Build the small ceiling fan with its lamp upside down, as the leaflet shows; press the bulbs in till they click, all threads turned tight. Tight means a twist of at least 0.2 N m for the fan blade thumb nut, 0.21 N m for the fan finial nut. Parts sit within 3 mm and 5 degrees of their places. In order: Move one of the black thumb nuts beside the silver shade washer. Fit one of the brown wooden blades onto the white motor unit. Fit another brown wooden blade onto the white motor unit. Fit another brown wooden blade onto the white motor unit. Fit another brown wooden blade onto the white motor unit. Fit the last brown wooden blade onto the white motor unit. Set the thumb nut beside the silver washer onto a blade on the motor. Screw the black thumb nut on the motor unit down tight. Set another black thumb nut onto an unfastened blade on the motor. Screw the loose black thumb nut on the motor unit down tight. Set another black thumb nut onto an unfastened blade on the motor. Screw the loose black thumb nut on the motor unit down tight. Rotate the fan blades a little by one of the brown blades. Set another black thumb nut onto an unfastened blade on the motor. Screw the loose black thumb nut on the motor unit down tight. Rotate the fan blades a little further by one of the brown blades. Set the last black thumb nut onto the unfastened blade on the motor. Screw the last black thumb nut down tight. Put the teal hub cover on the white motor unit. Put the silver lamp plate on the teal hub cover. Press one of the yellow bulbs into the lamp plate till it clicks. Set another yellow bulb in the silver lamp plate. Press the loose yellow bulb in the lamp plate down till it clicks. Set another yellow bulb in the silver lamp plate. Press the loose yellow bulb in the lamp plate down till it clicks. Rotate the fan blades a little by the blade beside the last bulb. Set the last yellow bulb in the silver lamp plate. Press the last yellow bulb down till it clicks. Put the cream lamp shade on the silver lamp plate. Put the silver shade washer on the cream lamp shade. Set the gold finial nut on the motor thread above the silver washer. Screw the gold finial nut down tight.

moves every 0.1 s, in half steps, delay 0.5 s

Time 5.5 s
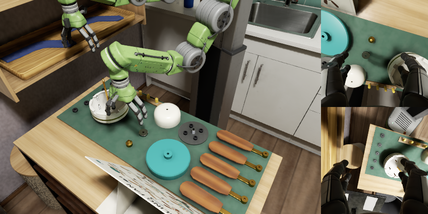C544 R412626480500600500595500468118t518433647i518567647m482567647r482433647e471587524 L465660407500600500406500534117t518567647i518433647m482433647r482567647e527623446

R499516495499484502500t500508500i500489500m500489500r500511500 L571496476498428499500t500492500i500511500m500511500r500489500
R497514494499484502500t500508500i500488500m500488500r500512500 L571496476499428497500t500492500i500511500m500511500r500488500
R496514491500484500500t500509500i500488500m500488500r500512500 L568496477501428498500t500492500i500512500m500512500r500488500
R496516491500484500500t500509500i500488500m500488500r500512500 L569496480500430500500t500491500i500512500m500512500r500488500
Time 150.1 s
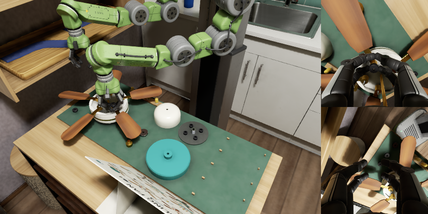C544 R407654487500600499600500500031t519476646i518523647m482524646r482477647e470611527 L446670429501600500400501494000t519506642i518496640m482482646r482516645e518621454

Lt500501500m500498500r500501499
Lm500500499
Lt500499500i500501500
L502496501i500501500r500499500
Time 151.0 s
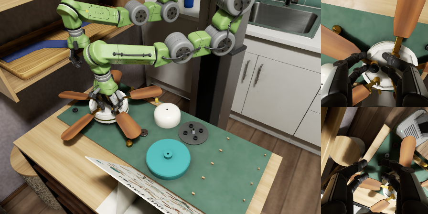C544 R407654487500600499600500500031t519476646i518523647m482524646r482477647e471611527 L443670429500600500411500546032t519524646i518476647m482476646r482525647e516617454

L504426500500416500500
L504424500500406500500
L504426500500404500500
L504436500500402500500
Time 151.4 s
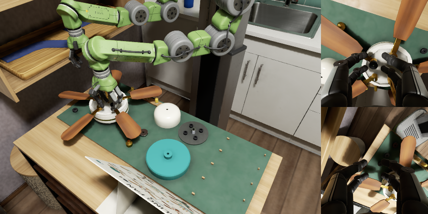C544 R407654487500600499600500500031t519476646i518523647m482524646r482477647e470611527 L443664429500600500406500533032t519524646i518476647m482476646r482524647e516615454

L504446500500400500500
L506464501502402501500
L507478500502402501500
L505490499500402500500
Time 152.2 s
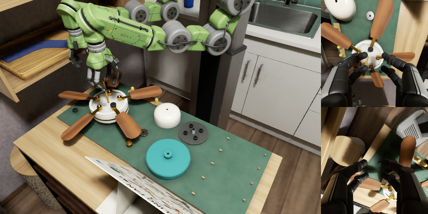C544 R407654487500600499600500500031t519476646i518523647m482524646r482477647e470611527 L444639429499600500449499414032t519524646i518476647m482476646r482524647e513605453

L507542500502400501500
L506558501502400501500
L504568500500402500500
L504574500500404500500
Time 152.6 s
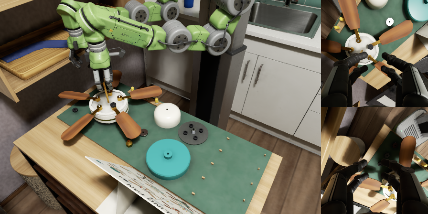C544 R407654487500600499600500500031t519476646i518523647m482524646r482477647e470611527 L445639429500600499520499402032t519524646i518476647m482476646r482524647e513604453

L504572500499410502500
L505566499499424502500
L504554500500444500500
L504540500500466500500
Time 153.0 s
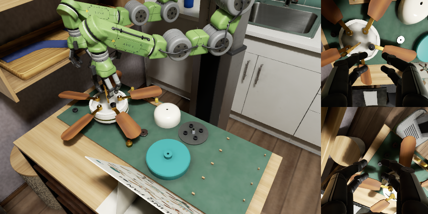C544 R407654487500600499600500500031t519476646i518523647m482524646r482477647e470611527 L446650429500600500581500442032t519524646i518476647m482476646r482524647e514613453

L504526500499484502500
L504510500501494503500
hold
L502498501500500500500
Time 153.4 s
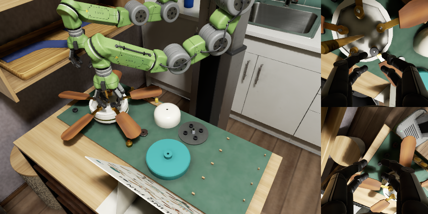C544 R407654487500600499600500500031t519476646i518523647m482524646r482477647e471611527 L446665428500600500600500499032t519524646i518476647m482476646r482524647e514628453

hold
Lt500498500i500503500m500502500r500497500
L505498503t500492500i500508500m500508500r500491500
Lt500489500i500511500m500511500r500489500
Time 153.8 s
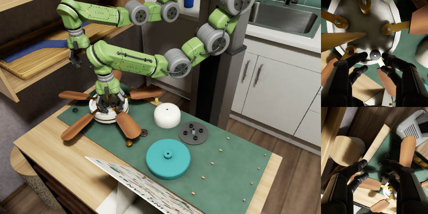C544 R407654487500600499600500500031t519476646i518523647m482524646r482477647e471611527 L446670428500600500599500511032t519524646i518476647m482476646r482524647e514634453

Lt500495499i500508498m500507498r500492498
Lt500484492i500524488m500523489r500477488
Lt500470481i500542471m500538474r500462473
L502498501500502500500t500463475i500550460m500541467r500459466
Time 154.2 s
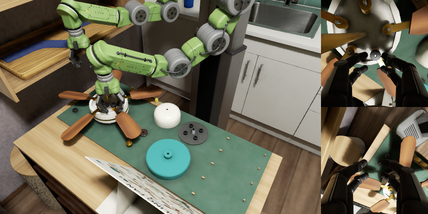C544 R407654487500600499600500500031t519476646i518523647m482524646r482477647e471611527 L446670428500600500599500511029t519523646i518478647m482477646r482523647e514634453

L502496501500514500500t500464476i500549462m500535472r500465472
L499496502500528500500t500463476i500550461m500536472r500464472
L497496501500534500500
L497496501500536500500
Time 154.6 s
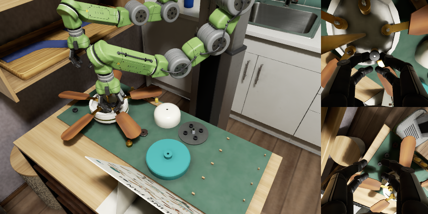C544 R407654487500600499600500500031t519476646i518523647m482524646r482477647e471611527 L446670429500600500599500511018t518517646i518483646m482494641r482505641e515634453

L496496502500536500500
L496496502500536500500
L498496503500536500500
L498496503500534500500
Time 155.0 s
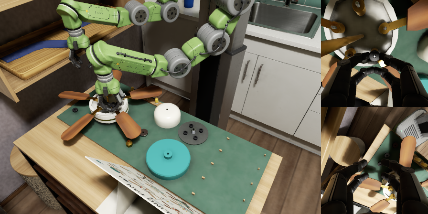C544 R407654487500600499600500500031t519476646i518523647m482524646r482477647e471611527 L446670429500600500600500497016t519516645i518483645m482495640r482504640e514634453

L498496503502522501500
hold
L503496502500502500500
hold
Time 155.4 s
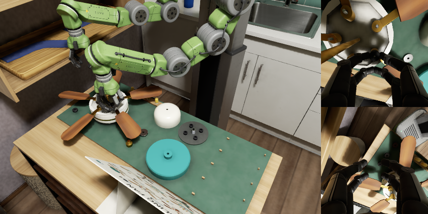C544 R407654487500600499600500500031t519476646i518523647m482524646r482477647e471611527 L444670429500600499596500471016t520516645i518483645m482495640r482504640e514633453

hold
hold
Lt499471484i501542474m500529480r500471480
Lt499490496i500516494m500511495r500489495
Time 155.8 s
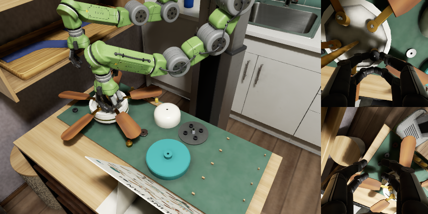C544 R407654487500600499600500500031t519476646i518523647m482524646r482477647e471611527 L444670429500600500592500460016t520516645i518483645m482495640r482504640e513632453

Lt500501500i500500501m500500501r500500501
Lt500501500i500499500m500499500r500501500
Lt500501499i500499499m500499499r500501499
Lt500501499i500499499m500499499r500501499
Lt500503500i500497500m500498500r500503500
Lt500503500i500497500m500498500r500502500
Lm500496501r500504501
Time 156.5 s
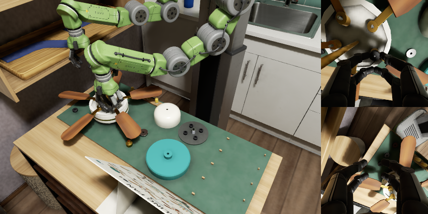C544 R407654487500600499600500500031t519476646i518523647m482524646r482477647e471611528 L444670429500600500592500460018t520517645i518483646m482494641r482505641e513632453

Lt499501501i500498500m500491503r500510503
Lt499501501m500489504r500512504
Lt499501501m500490503r500511503
Lm500493502r500507502
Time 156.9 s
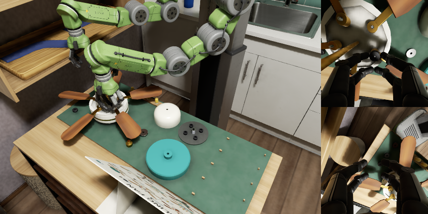C544 R407654487500600499600500500031t519476646i518523647m482524646r482477647e471611528 L444670429500600500591500459025t520521645i518479646m482491641r482508641e513632453

Li500499500
Lr500503501
L502496501r500501500
R502490501 L502488501i500500501r500501501
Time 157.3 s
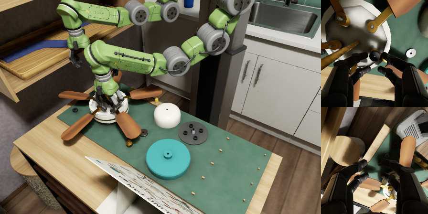C544 R407654487500600499600500500031t519476646i518523647m482524646r482477647e471611528 L444670429500600500591500459029t519523646i518477646m482482645r482518645e513632453

R504484500500498500500 L503478499
R507486500500488500500 L507464495
R510494499500476500500 L516454488
R514514499500458500500 L532454472
R522536499500442500500 L546462455
